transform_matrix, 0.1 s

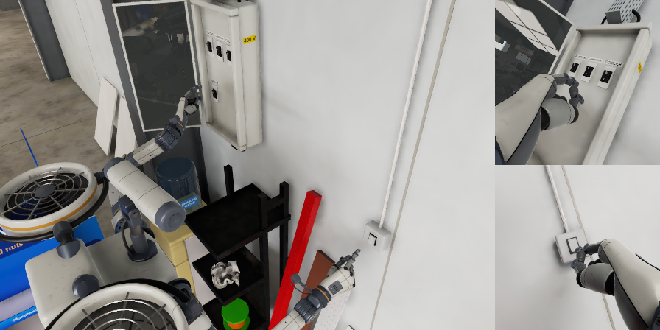R 618 -250 1383, 86 49 -18, 48 -60 64, 0, tips 33 78 94, 28 106 124, 5 40 64, -10 38 59, -22 38 55. L 491 381 1780, 99 -7 -8, -10 -81 -57, 0, tips 33 -78 94, 29 -109 121, 6 -40 64, -10 -38 59, -22 -37 55. Camera -107 -783 2412, 45 68 -58, 81 -58 -5
right matrix: -0.205 0.475 0.856 0.618 0.631 -0.604 0.487 -0.250 0.748 0.640 -0.176 1.383; gripper: 0.000; thumb: 0.033 0.078 0.094; index: 0.028 0.106 0.124; middle: 0.005 0.040 0.064; ring: -0.010 0.038 0.059; little: -0.022 0.038 0.055
left matrix: 0.024 -0.101 0.995 0.491 -0.575 -0.815 -0.069 0.381 0.818 -0.571 -0.078 1.780; gripper: 0.000; thumb: 0.033 -0.078 0.094; index: 0.029 -0.109 0.121; middle: 0.006 -0.040 0.064; ring: -0.010 -0.038 0.059; little: -0.022 -0.037 0.055

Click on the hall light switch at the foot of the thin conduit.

right matrix: -0.205 0.476 0.855 0.641 0.631 -0.604 0.487 -0.246 0.748 0.640 -0.177 1.387; thumb: 0.033 0.079 0.095; index: 0.029 0.110 0.122
left matrix: 0.024 -0.102 0.995 0.491 -0.575 -0.815 -0.070 0.382 0.818 -0.570 -0.078 1.780; thumb: 0.033 -0.078 0.095; index: 0.029 -0.110 0.121
